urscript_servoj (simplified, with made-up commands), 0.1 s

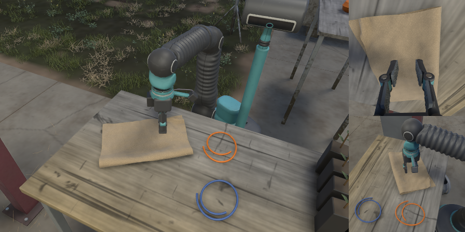R joints -23 2 81 0 97 58, 457 167 79, 0 0 -100, 58 82 1, 34. Torso joints 155. Camera 823 641 662, -49 -56 -67, -77 64 3
servoj([-0.3972, 0.0325, 1.4140, 0.0030, 1.6908, 1.0111])
rq_move(166)
set_torso([0.155])

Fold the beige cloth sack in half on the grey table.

servoj([-0.4367, -0.0745, 1.4986, 0.0040, 1.7145, 1.0420])
rq_move(130)
